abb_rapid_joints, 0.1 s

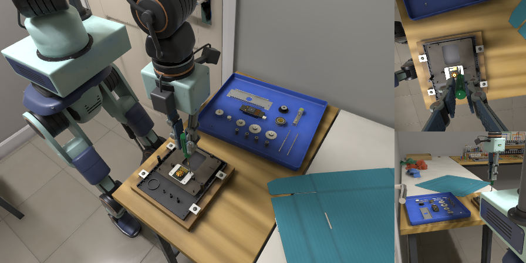R joints 36 29 32 112 -22 45 -83, 473 -75 160, 1 -1 -100, 100 4 1, 16. Torso joints 389. Base. Camera 701 -335 585, -39 52 -75, 84 54 -6
MoveAbsJ [35.6,28.9,32.1,112.0,-22.1,44.7,-83.0], vmax, fine, tool0;
g_MoveTo 16.1;
Set_torso [388.6];
Set_base [0.0,0.0,0.0];

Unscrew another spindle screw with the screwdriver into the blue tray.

MoveAbsJ [41.9,31.3,39.8,112.1,-27.3,46.0,-108.5], vmax, fine, tool0;
g_MoveTo 0.0;
Set_base [0.0,-0.1,0.0];
